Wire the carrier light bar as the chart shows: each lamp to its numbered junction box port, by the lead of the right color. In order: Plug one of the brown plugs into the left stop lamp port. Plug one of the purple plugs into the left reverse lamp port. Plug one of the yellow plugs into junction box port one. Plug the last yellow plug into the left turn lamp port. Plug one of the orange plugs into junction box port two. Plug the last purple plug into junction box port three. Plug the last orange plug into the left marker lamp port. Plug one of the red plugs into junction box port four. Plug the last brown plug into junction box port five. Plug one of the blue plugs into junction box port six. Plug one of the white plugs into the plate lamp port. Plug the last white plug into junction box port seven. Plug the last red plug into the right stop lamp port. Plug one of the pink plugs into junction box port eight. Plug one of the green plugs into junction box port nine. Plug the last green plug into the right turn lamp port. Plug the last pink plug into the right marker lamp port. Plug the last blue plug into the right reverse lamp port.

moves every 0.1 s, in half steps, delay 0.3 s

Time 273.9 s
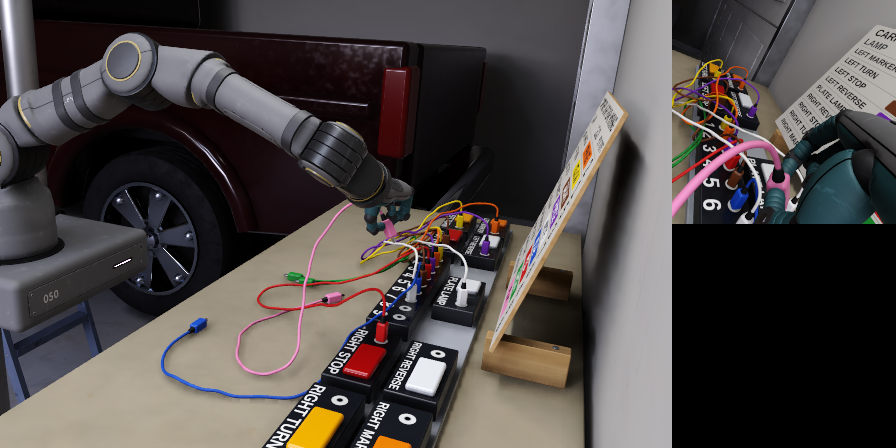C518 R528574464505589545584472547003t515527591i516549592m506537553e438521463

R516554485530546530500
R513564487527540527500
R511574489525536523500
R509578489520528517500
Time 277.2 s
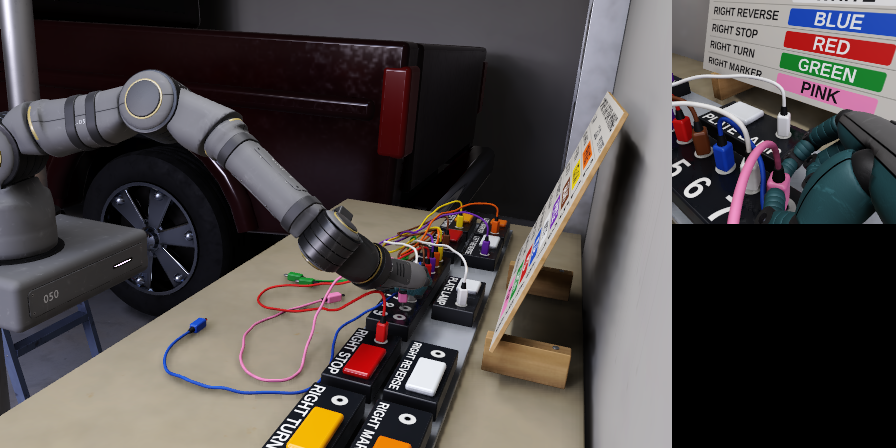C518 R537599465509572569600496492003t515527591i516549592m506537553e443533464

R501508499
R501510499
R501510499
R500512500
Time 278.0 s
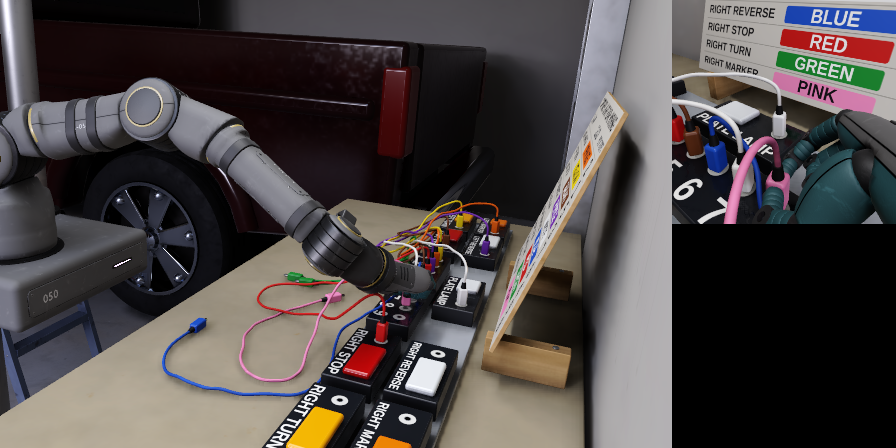C518 R538600464509572569600495491003t516527591i516549592m506537553e444536463

R500520500
R499524501
R499526501
R499528501
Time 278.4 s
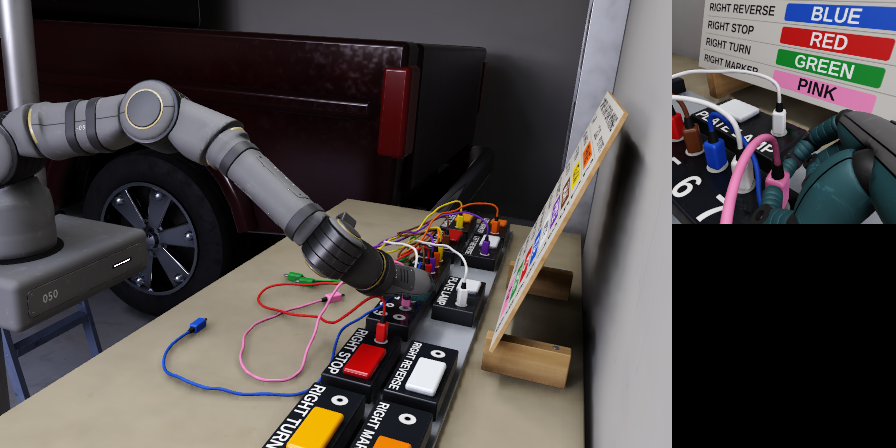C518 R538601464509572569600495491003t517527590i516549592m506537553e444537462

R500524500
R500526500
hold
hold
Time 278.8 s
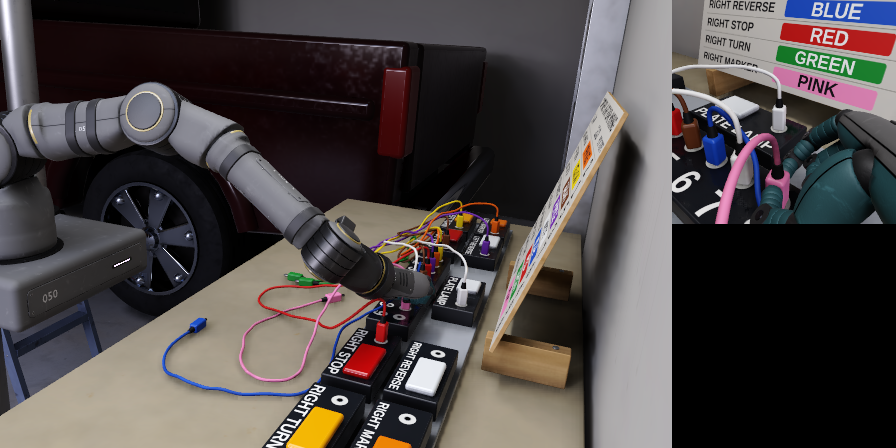C518 R538602464510572569599495491003t518527590i516549592m506537553e444537462

hold
R500510500i503482488m500501499
R500500500t499514493i502487492m500500501
R500496500t497504499i500498498m500500505
R500494500t496496501i499507500m500499509
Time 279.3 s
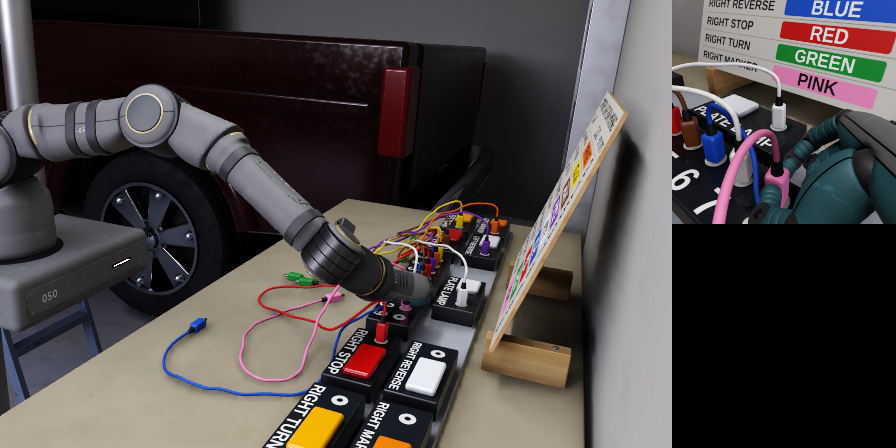C518 R538603464510572569599495491003t519527590i516549592m506537553e445538462

Rt496495502i499508500
R499494496t496495501i498509500
R497488483t497497500i499504500
R494480466t499499499
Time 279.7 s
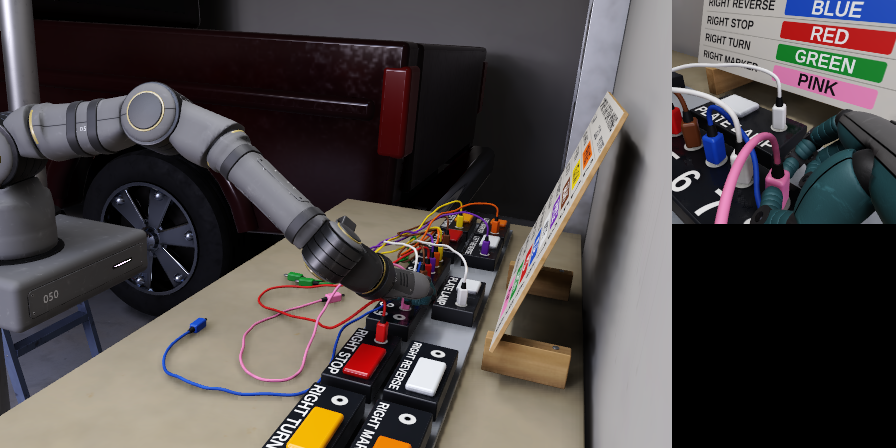C518 R538602464509572569600496491006t516525591i515551591m506537559e444537462

R492466438i500499500
R489450415t501501499
R486432404t501501500
R488416408
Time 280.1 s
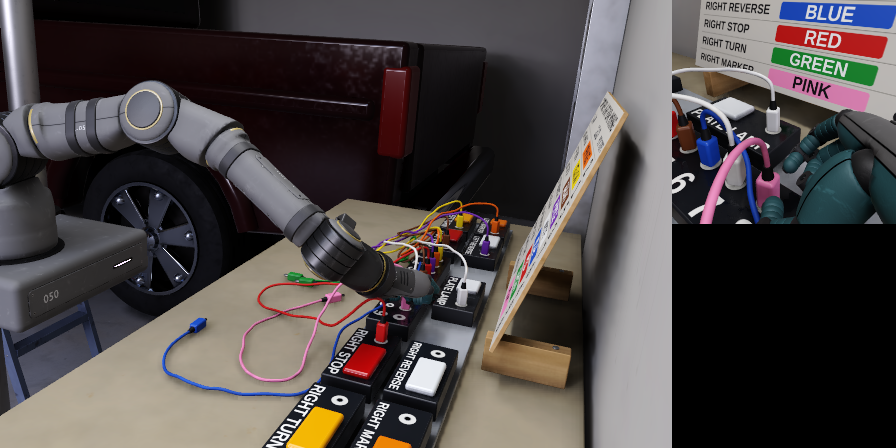C518 R537601461509572569600496491013t513522591i514557591m506537562e444537462

R489398426
R492388443
R493392465
R496406479
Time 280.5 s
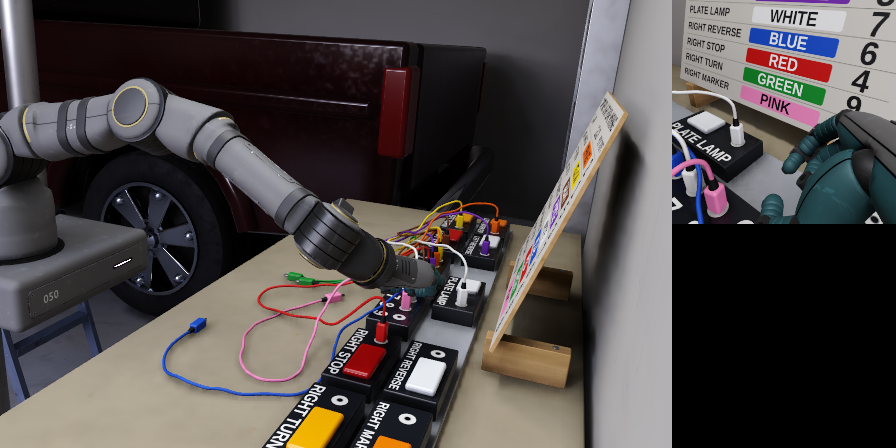C518 R535590447509572569600496491011t514523591i514557591m506537562e442536456

R497438492
R499466496
hold
hold
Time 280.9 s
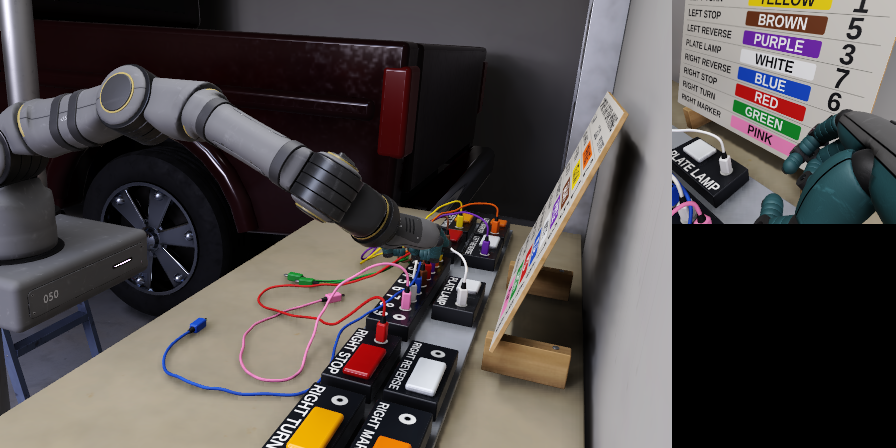C518 R534574442509572569600496491011t514523591i514557591m506537562e440531453

hold
hold
B500503500
B500511500
B501522500
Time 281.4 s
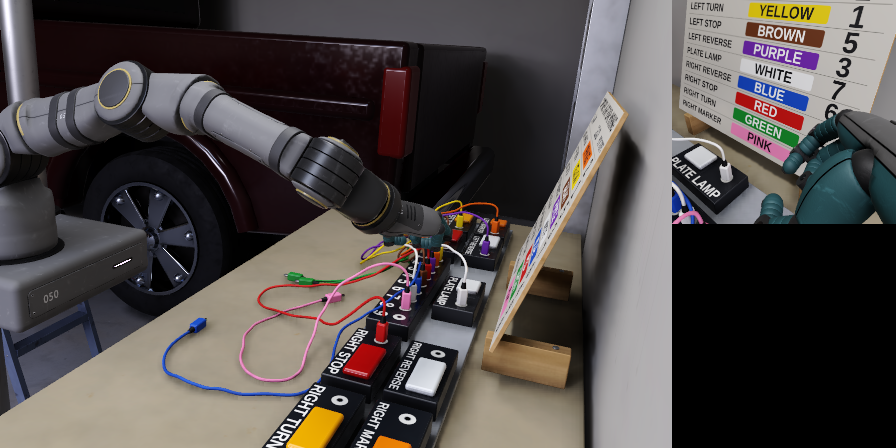C518 R534572441509572569600496491011t514523591i514557591m506537562e440530452

B501535500
B502546501
B502555501
B502561501
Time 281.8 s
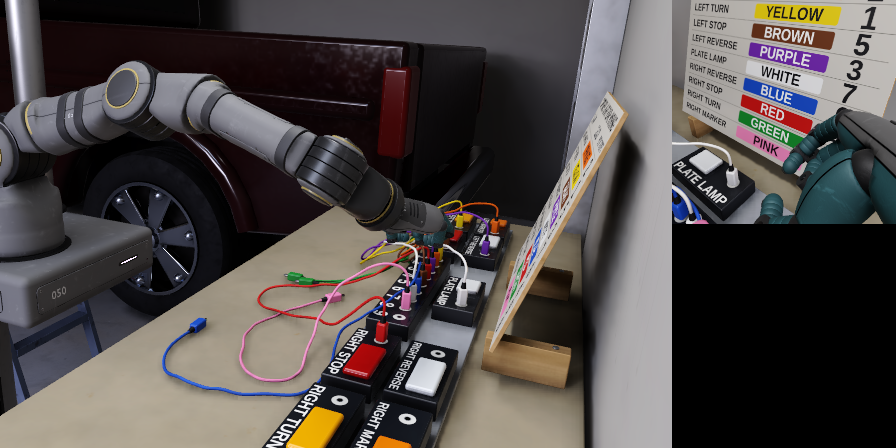C518 R537572446509572569600496491011t514523591i514557591m506537562e441530456

B502566500
B502568500
B502568501
B502566501
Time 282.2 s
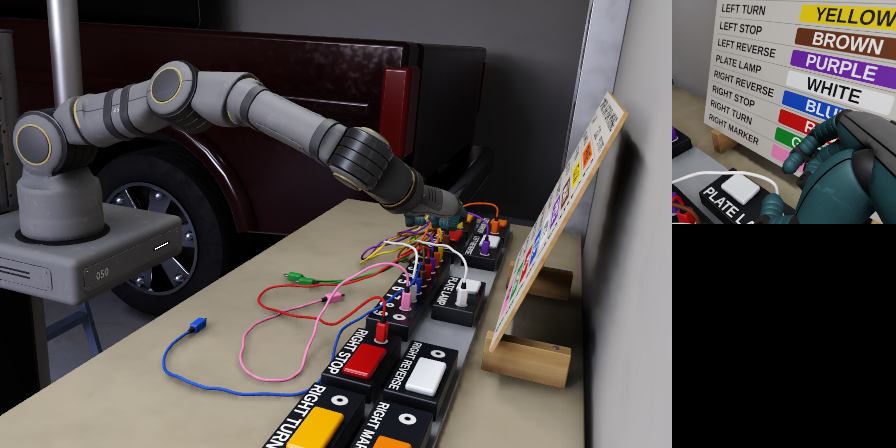C518 R546572469509572569600496492011t514523591i514557591m506537562e450530476

R499498499 B502561501
B502554500
B501544500
B501533500
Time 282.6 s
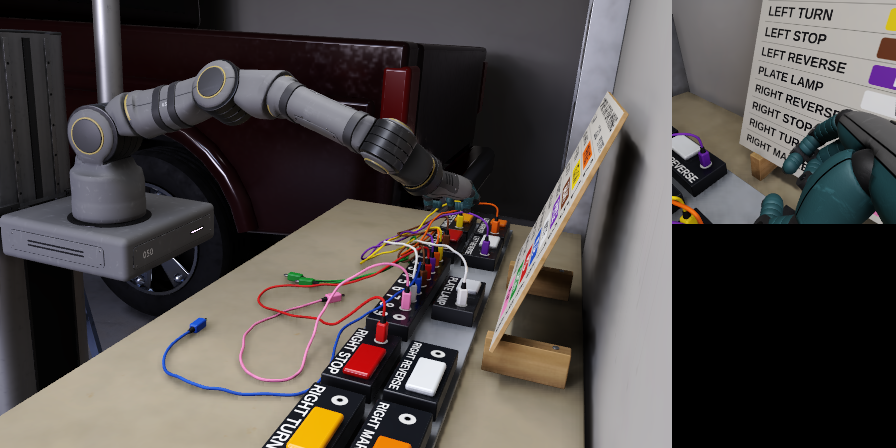C518 R556572495509572569600496492011t514523591i514557591m506537562e460530502

B501521500
B501510500
hold
hold
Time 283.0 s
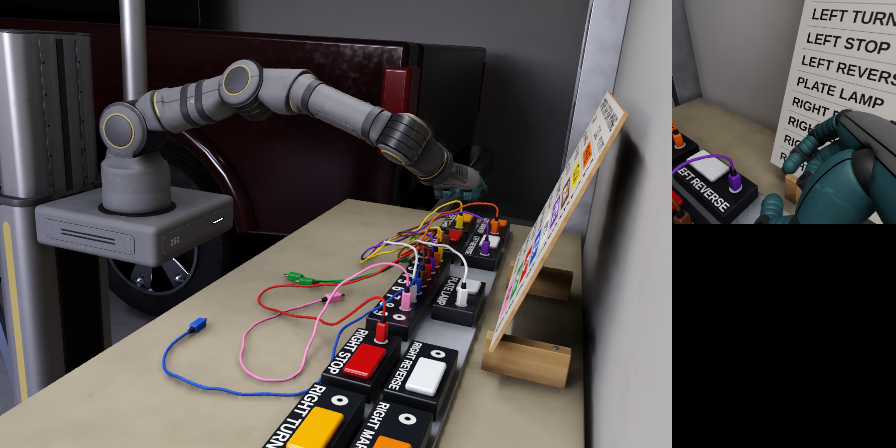C518 R563572511509572569600496492011t514523591i514557591m506537562e467530520

hold
hold
hold
hold
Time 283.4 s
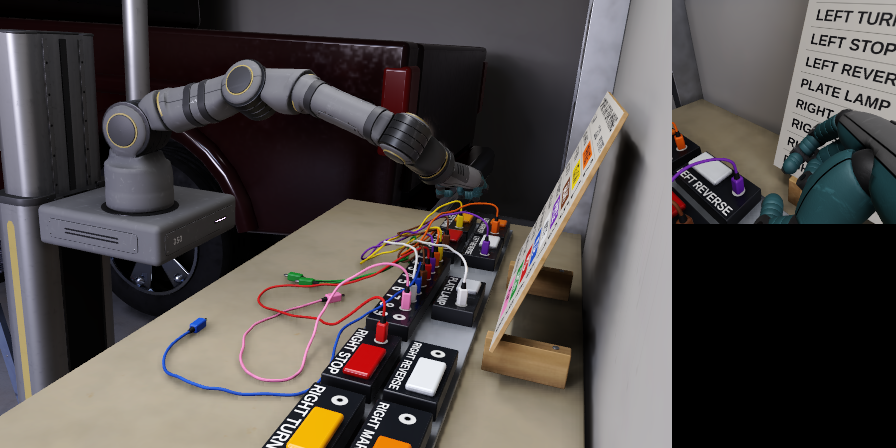C518 R563572511509572569600496492011t514523591i514557591m506537562e469530522

R493498499494508497500
R486498500489518491500
R477496500482528490500
R470498501476536487500
R463498500470542490500
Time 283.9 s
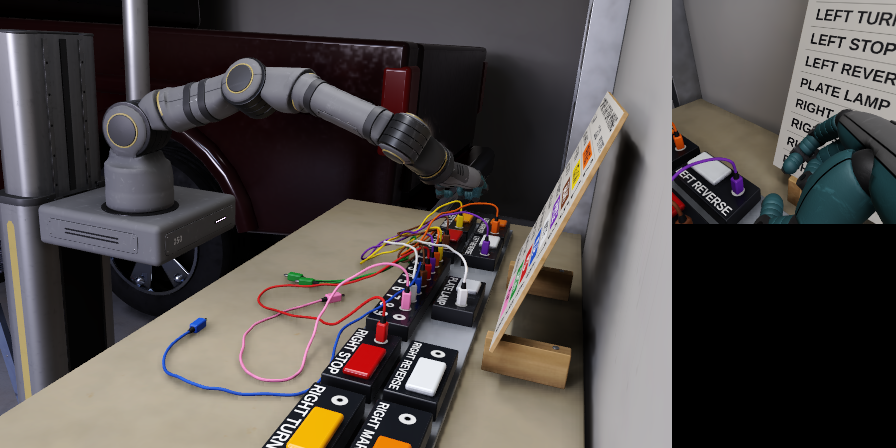C518 R563572511510572568599495490011t514523591i514557591m506537562e469530522

R453498498465550490500
R442498498458558494500
R429500500452564497500
R424502500449566505500
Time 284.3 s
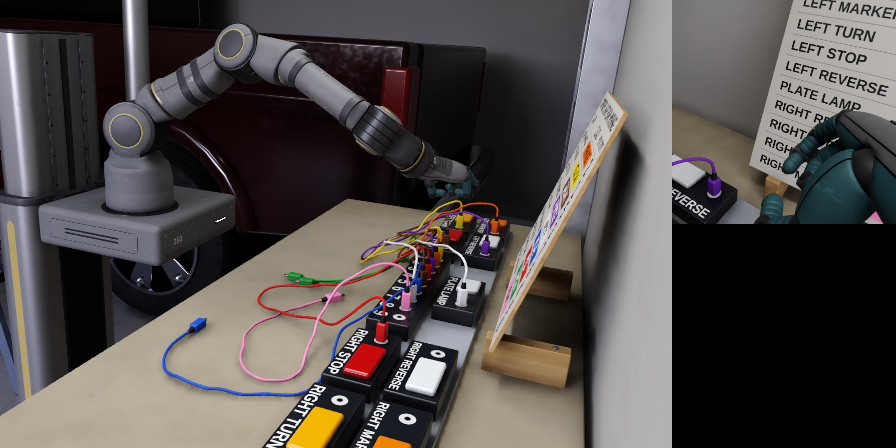C518 R560571511528579555595486473011t514523591i514557591m506537562e463515532

R419508498452566514500
R417512498455566522500
R409512500455572528500
R401506500453578535500
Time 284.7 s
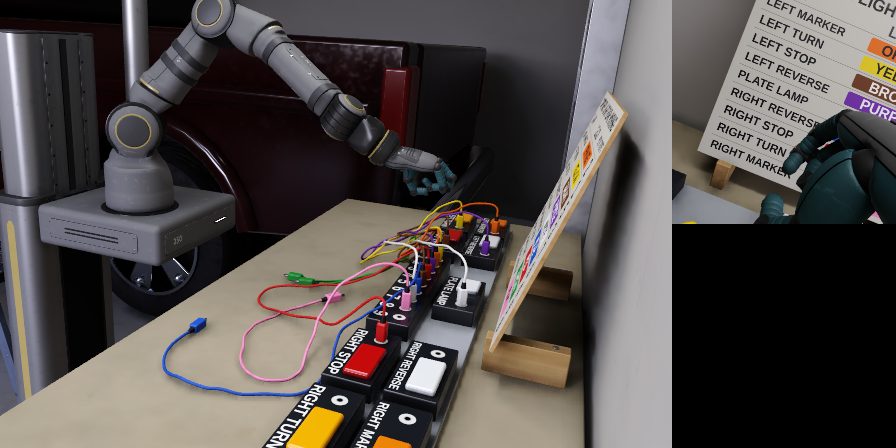C518 R551571510543587522581473448011t514523591i514557591m506537562e451501544

R397500501455584542500
R394500498459586549500
R394506498467586558500
R395512500477586562500
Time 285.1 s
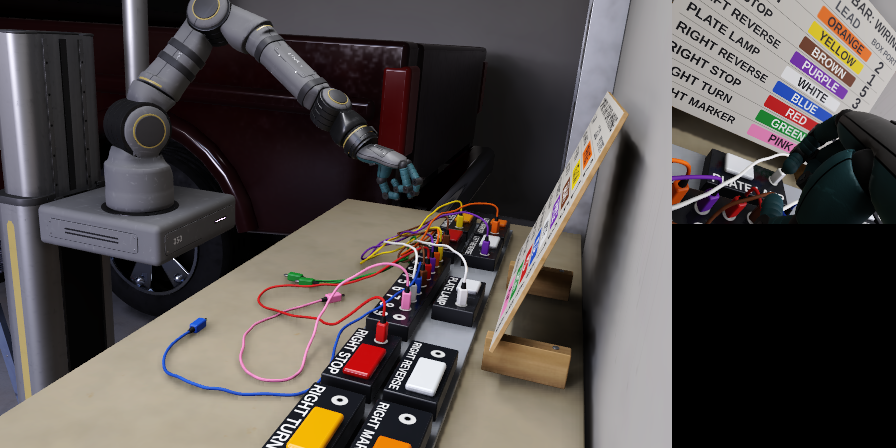C518 R536574509530594486561470427011t514523591i514557591m506537562e444500562

R395520500491588565500
R398526500503588565500
R401532497514586565500
R408536495522584559500
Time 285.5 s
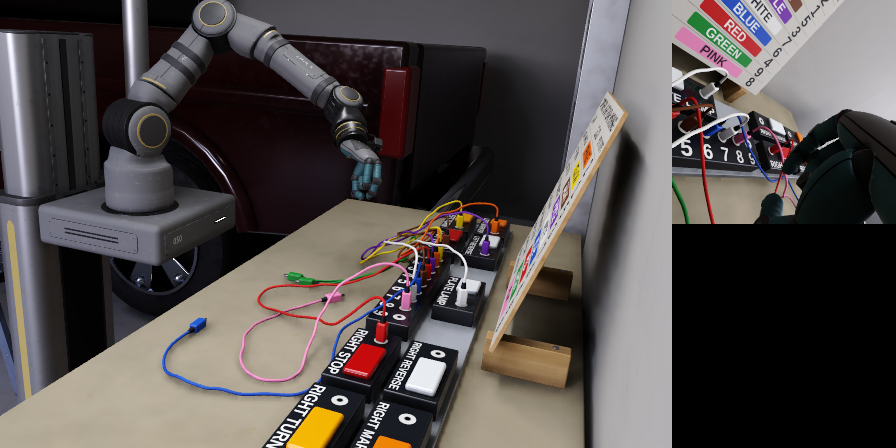C518 R518575508490593465533470410011t515523591i514557591m506537562e444504570

R419540495529578552500
R431544495532570541500
R443548494532562533500
R453558493530552524500
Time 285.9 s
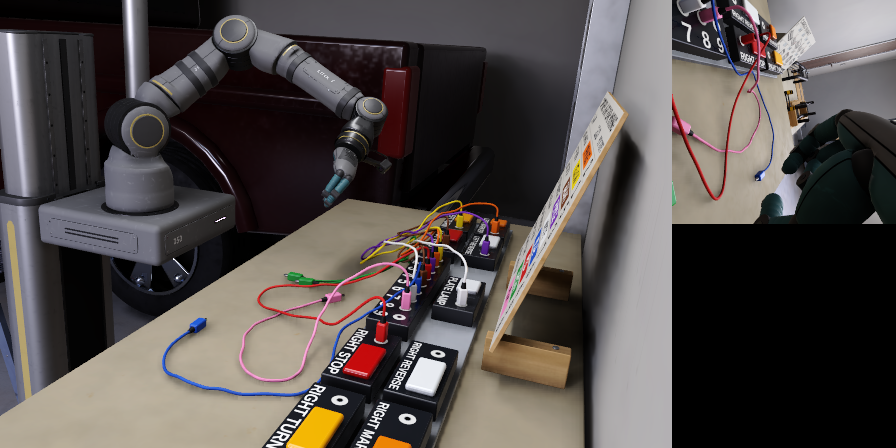C518 R501579509448584486497482402011t515523591i514557591m506537562e455511567

R462582493525540517500
R472604494518528510500
R480610497511518506500
R489596497
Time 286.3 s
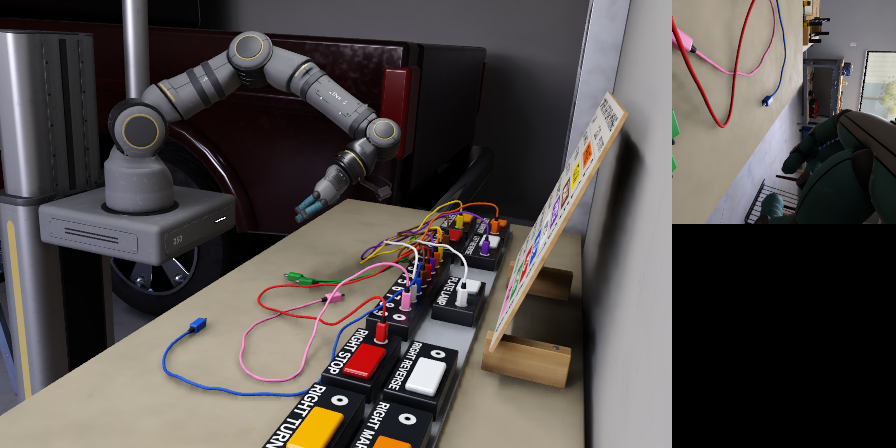C518 R492587509435573519467495406011t515523591i514557591m506537562e464519559

R494562497
hold
R499512499
hold
